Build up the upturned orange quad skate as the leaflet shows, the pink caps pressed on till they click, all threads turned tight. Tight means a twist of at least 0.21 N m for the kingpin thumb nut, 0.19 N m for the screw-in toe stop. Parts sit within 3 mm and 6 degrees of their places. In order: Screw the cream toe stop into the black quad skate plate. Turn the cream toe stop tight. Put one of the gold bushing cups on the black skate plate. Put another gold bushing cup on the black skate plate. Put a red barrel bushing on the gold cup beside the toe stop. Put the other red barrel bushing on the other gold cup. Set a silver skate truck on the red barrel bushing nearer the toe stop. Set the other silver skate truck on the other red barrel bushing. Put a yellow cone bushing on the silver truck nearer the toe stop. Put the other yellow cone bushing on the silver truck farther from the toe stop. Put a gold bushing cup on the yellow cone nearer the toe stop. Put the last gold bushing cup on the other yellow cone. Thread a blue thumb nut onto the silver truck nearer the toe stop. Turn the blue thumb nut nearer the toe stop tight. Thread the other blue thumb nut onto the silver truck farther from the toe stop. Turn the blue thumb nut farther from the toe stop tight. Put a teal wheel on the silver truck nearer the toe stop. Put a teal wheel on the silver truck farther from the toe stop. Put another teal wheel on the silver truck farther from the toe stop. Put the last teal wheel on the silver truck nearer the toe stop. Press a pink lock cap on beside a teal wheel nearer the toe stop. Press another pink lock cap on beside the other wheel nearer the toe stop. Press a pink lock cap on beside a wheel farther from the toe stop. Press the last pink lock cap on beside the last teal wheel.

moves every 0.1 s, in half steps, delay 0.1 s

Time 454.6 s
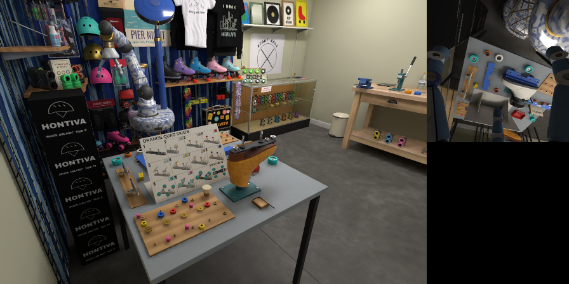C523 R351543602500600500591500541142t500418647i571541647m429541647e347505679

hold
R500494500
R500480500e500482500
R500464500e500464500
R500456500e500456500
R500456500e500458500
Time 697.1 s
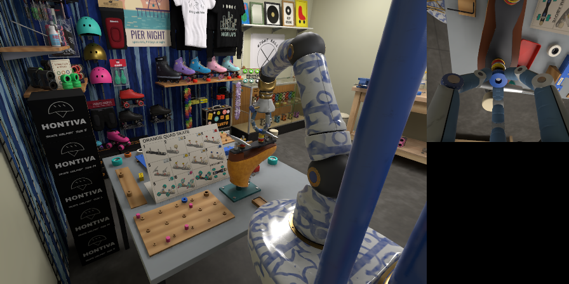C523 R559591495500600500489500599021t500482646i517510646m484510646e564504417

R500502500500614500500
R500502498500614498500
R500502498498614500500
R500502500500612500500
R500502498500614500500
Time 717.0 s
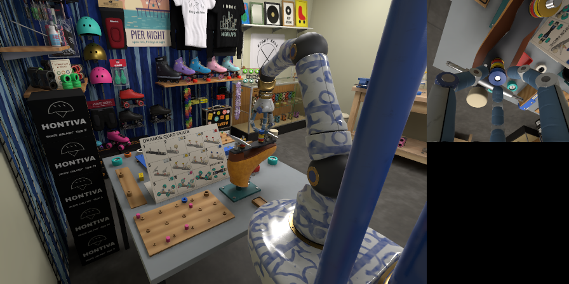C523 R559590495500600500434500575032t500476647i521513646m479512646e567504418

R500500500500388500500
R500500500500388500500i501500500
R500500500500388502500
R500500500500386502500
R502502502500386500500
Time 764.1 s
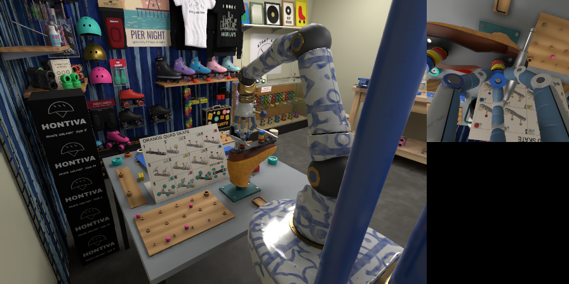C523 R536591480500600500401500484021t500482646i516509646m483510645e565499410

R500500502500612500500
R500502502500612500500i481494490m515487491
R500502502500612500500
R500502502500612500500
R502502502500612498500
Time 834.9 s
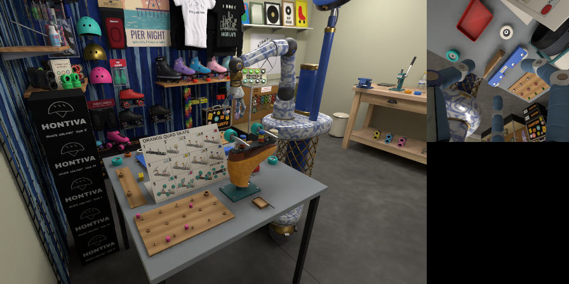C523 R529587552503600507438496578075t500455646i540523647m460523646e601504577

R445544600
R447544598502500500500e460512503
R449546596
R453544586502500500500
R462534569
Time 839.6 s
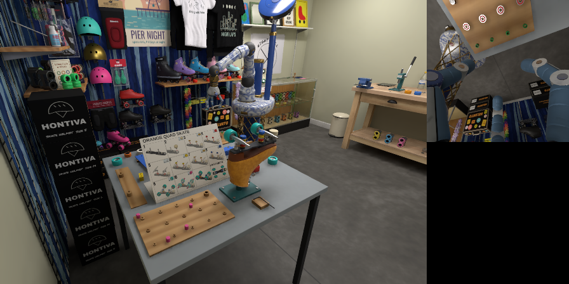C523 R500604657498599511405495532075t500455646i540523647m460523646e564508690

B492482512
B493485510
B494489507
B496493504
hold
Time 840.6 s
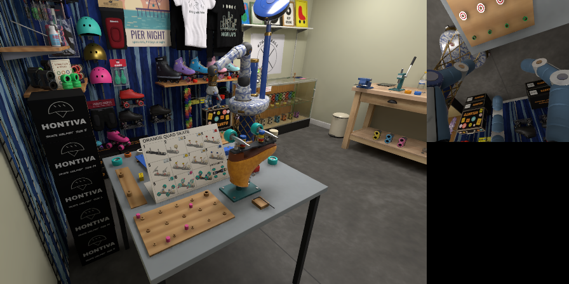C523 R498604662497599510404495528075t500455646i540523647m460523646e560508698

B502493505
B503487510
B504480514
B506475519
B507469523
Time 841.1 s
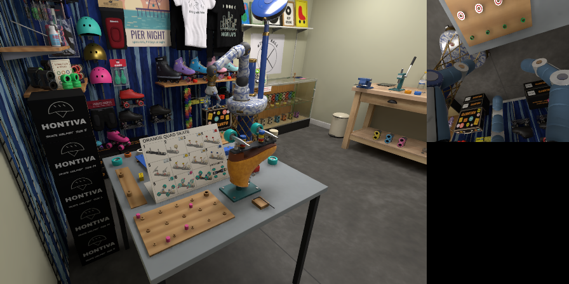C523 R496604661497599510403494525075t500455646i540523647m460523646e557508698

B509464527
B510459531
B512454535
B513449538
B514446540
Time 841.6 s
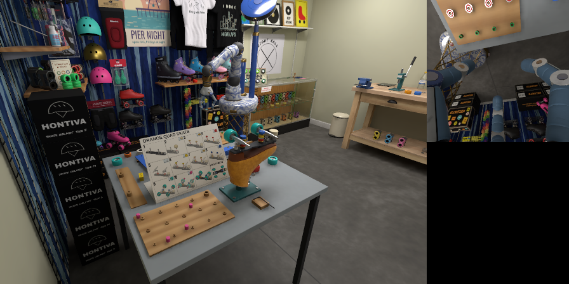C523 R487604655496599510401494515075t500455646i540523647m460523646e543508700

B515443543
B516439546
B517436548
B518433550
B519432552
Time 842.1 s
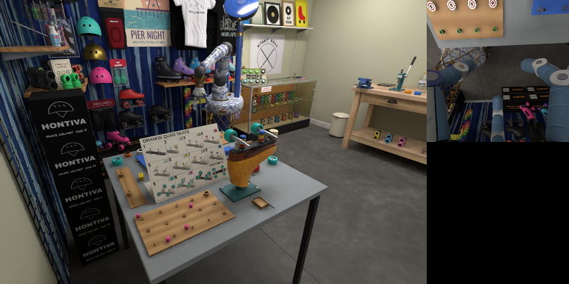C523 R473604646494599509400494498075t500455646i540523647m460523646e522508699

B519430553
B519429553
B519429553
B520430554
B520430553
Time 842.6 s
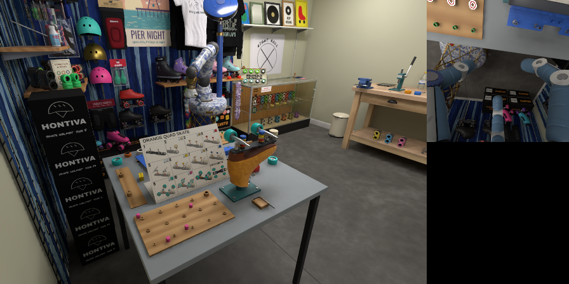C523 R460604631493599508403494478075t500455646i540523647m460523646e497508693

B518432551
B517433550
B517436549
B517438547
B516441544
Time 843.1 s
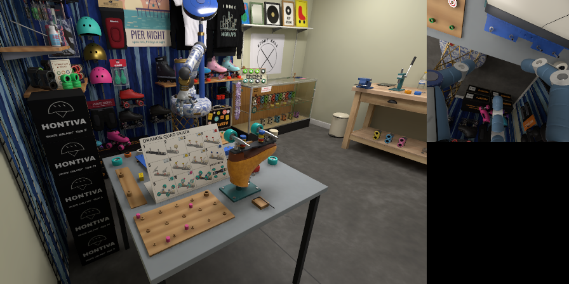C523 R450604615491599506409495460075t500455646i540523647m460523646e474508682

B515444542
B513449539
B512453535
B511457532
B509462528
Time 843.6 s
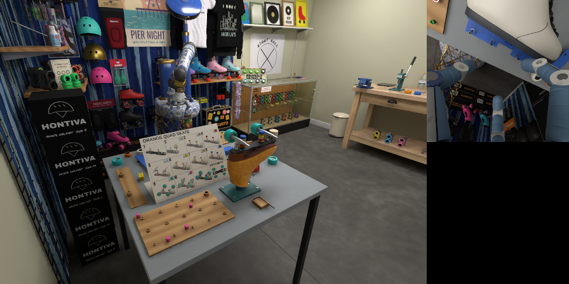C523 R445604600490599505416494446075t500455646i540523647m460523646e458508671

B508468524
B506474520
B505479516
B503485511
B502491507
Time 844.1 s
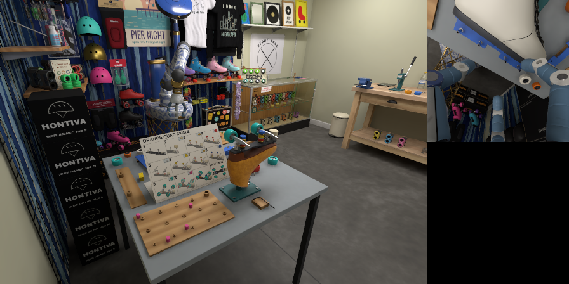C523 R442604592490599504421495439075t500455646i540523647m460523646e450508663

hold
hold
hold
hold
R496500498
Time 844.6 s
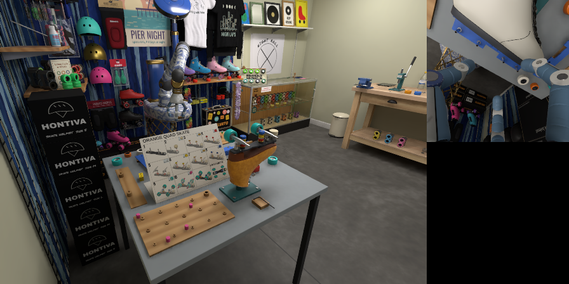C523 R442604591490599504422494438075t500455646i540523647m460523646e449508662

R484502491500498500500
R465504479500496500500
R441508464500490500500
R416514453498484498500
R400520443498476498500
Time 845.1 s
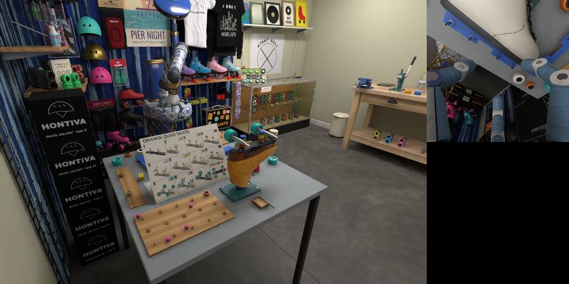C523 R435605587490599504424495435075t500454646i540523647m460523646e446509658

R390524437498470498500
R388528434498464500500
R388530436496456500500
R388532438496448500500
R388536438494442500500
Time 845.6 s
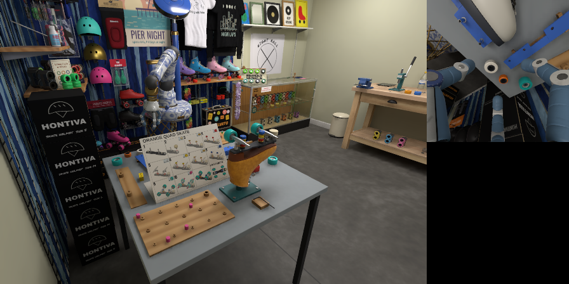C523 R405612571490600500447495415075t500454646i540523647m460523646e432516642

R390542435494434502500
R392546437494426504500e420546451
R394552439492420504500e417552457
R398558441492418506500
R410570447492418510500
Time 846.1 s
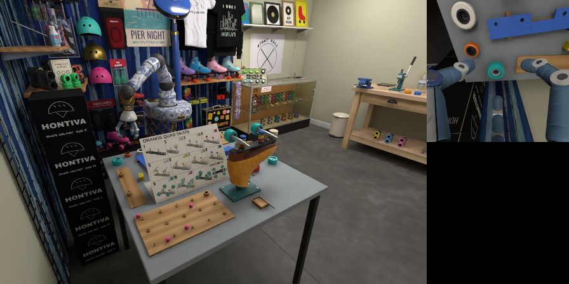C523 R375624555492599490509491401075t500454646i540523647m460523646e410528628

R427580454490424510500
R453576471492446508500
R480560487494468504500
R496534496496484502500
hold
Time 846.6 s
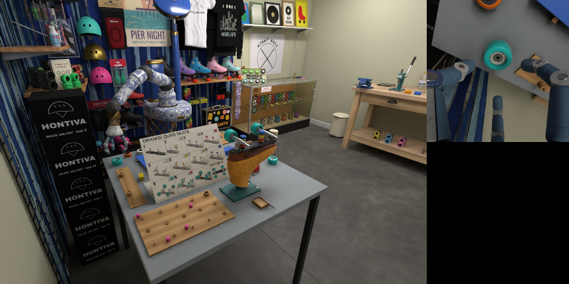C523 R357643545493598481562490422076t500454646i540523647m460523646e392544622

hold
hold
hold
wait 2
R502500502
hold
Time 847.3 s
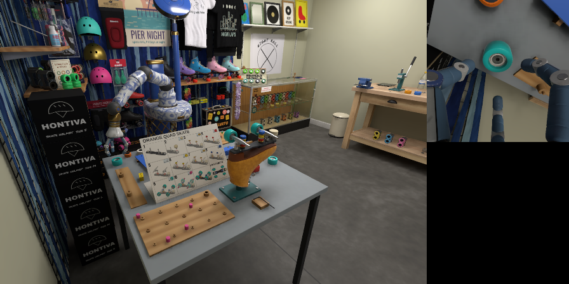C523 R357644545493598480564489424076t500454646i540523647m460523646e392544622

hold
hold
R500526502
R500550504
R500556502
R500548500
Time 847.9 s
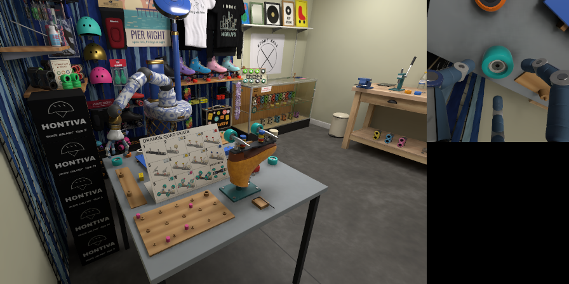C523 R358650546493598480564489424076t500454646i540523647m460523646e392547621

R500534500
R500520500
R500510502
R500502500
hold
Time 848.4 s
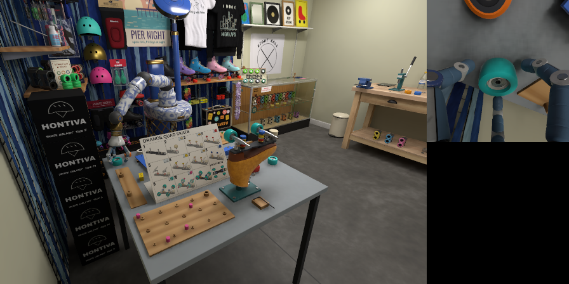C523 R358658546493598480564489424076t500454646i540523647m460523646e391552620

hold
Rt500503500i498499500m502499500
Rt500505500i496498500m504498500
Rm504498500
Rt500505500i496498500m504498500
Rt500505500i496498500m504498500
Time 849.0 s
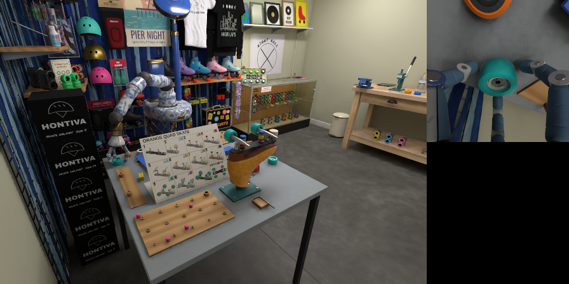C523 R358658546493598480564489424068t500459646i537521647m464521646e391552620

Rt500505500i496497500m504498500
Rt500505500i496497500m504498500
Rt500505500i496497500m504498500
Rt500505500i495498500m504498500
Rt500499500i495498500m499500500
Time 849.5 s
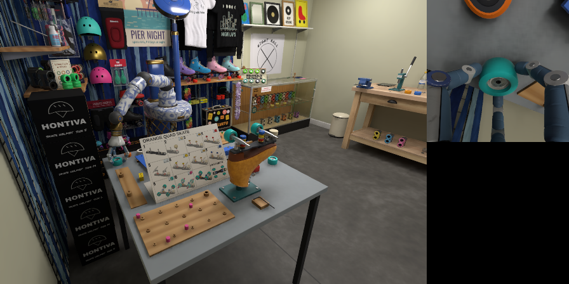C523 R358658546493598480564489424056t500466647i532518647m468519647e391552620

Rt500503499i496498499m504497499
Rt500508497i490494496m511493496
Rt500514496i485491494m518490494
Rt500514496i484490494m518490494
R500496500
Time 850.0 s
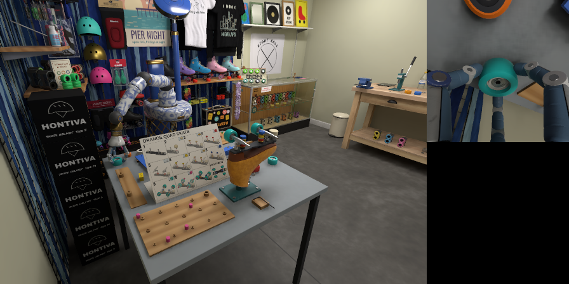C523 R358658546493598480564489424053t500467646i530517646m469518646e391552620

R500484500
R500466502
R502444508
R505424516
R511408532
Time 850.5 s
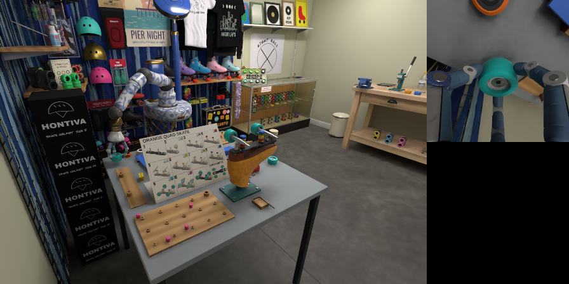C523 R358649547493598480564489424052t500467646i530517646m469518646e391547621

R513400546
R516406556502500500500
R518422557
R518452553
R514480548e519462527
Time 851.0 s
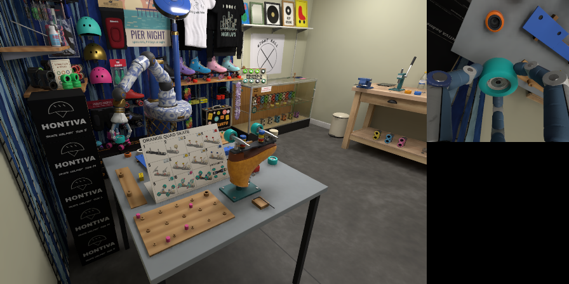C523 R362626560493598480564489424052t500467646i530516646m469518646e396523633

R507496528e514482514
Re504496502
hold
hold
R500498502
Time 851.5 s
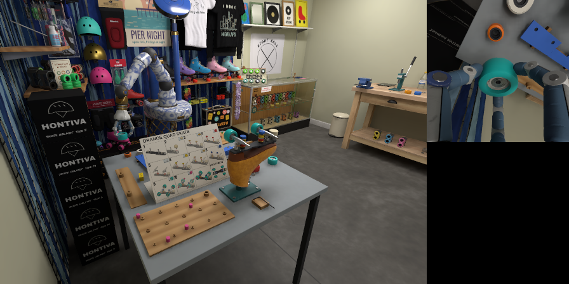C523 R364625565493598481564489424052t500467646i530516646m469518646e399517636

B500502499
B499505496
B498509493
B497513491
B497516488
B496519485
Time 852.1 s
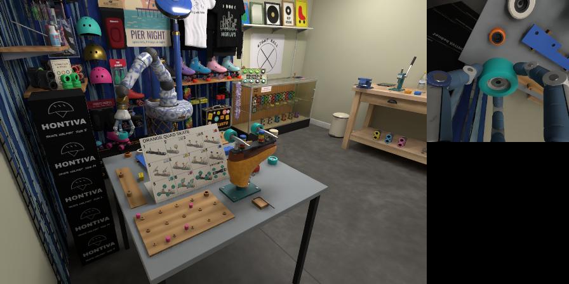C523 R364625568493598481562489422052t500467646i530516646m469518646e400517639

B495523482
B495527480
B495530478
B494533476
B493535474
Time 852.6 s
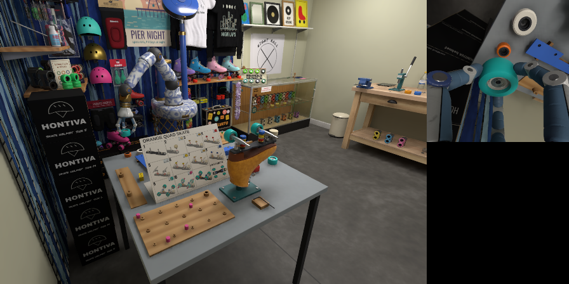C523 R364625580491598481557489418052t500467646i530516646m469518646e405517648

B493538471
B492541469
B492544467
B492546466
B492548464
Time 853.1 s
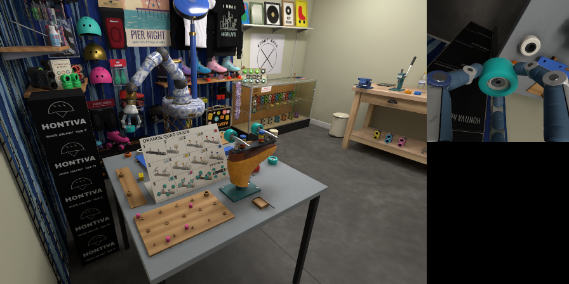C523 R366625599489598482547489413052t500467646i530516646m469518646e414517663

B491549463
B491551461
B491552461
B490554460
B490555459
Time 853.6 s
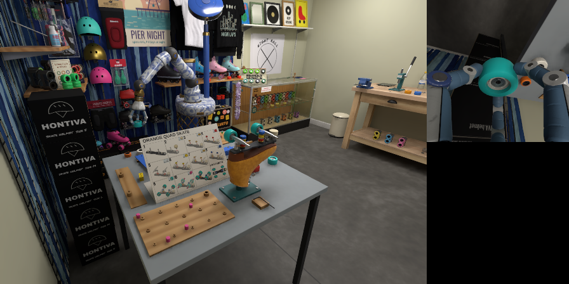C523 R371625623487598484534489407052t500467646i530516646m469518646e428517679

Ri484492494m516490495 B490556458
B491556458
B491556458
B490556458
B490556458
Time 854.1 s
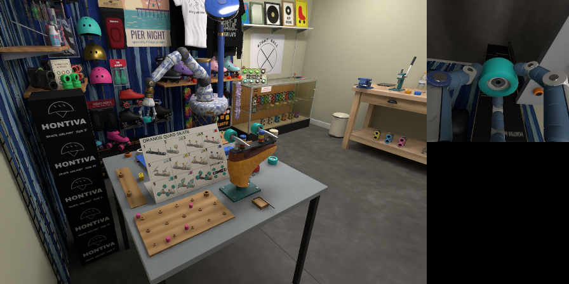C523 R381625649485598486519489402052t500467646i529517646m469518646e446517695

B490555459
B491555459
B491554460
B491552461
B491551462
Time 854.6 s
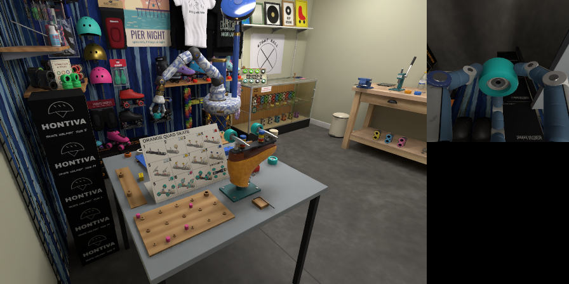C523 R395625672483598489504489401052t500467646i529517646m469518646e466517707

B491549463
B491547464
B492545466
B492543468
B492541470
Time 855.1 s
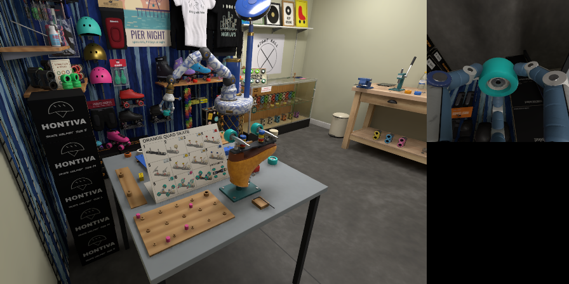C523 R410625691481598491490489401052t500467646i529517646m469518646e485517716

B493537472
Ri485490495 B494534474
B494532476
B494529478
B495525481
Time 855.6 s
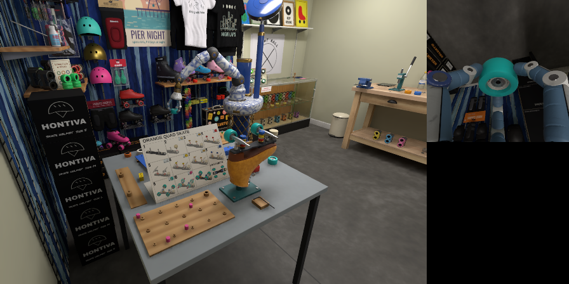C523 R423625703481598493480489403052t500467646i530517646m469518646e501517720

B496522484
B497519486
B497515489
B497511491
R498500500 B498508494
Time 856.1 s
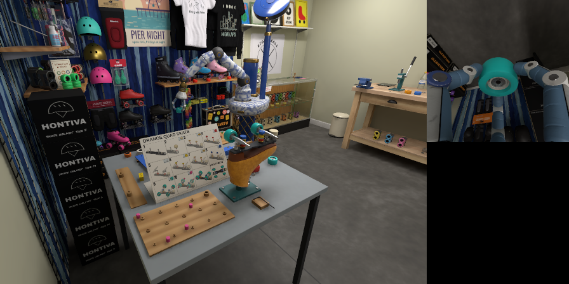C523 R431625710480598495474489404052t500467646i530516646m469518646e510517722

hold
hold
hold
hold
hold
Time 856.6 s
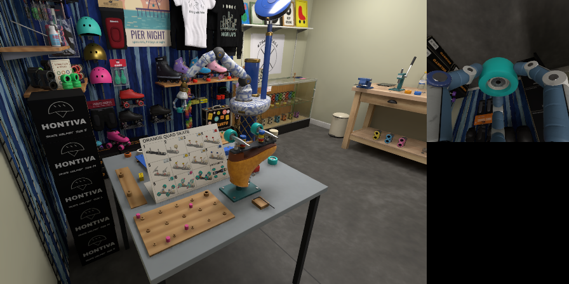C523 R432625711480598495473489404052t500467646i530516646m469518646e511517722

hold
hold
hold
B500502499
B500505497
B500508496
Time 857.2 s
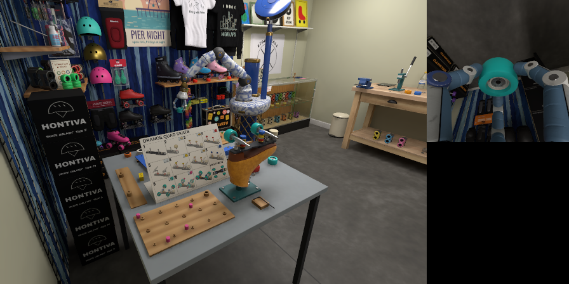C523 R433625711480598495473489404052t500467646i530516646m469518646e511517722

Ri484492494 B500510495
B500512493
B500514491
B500517490
B500519489
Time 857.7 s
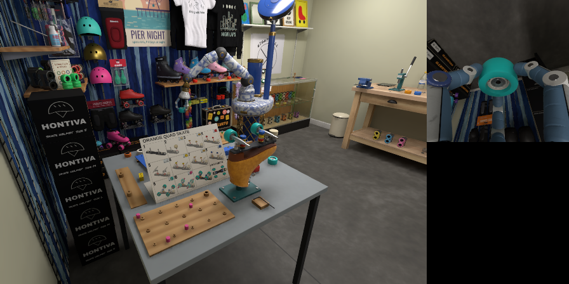C523 R437625712480598495470489405052t500467646i530517646m469518646e516517721

B500522488
B500524486
B500526485
B500528484
B500531483
